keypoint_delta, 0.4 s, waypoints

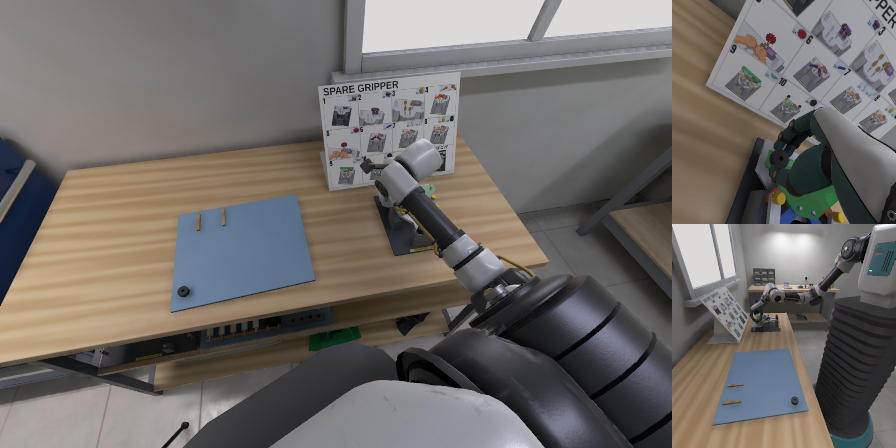R 146 606 565, -1 100 -1, -7 1 100, 18, tips 16 31 124, 24 64 125, 6 64 125, -10 43 56, -22 42 51. Base. Head -31 53. Camera 1493, 0 80 59, 100 0 0

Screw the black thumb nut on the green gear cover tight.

R499501500482500524523499477t502517495i499490498m500491497r500501500l500500500 B500500500 E500500
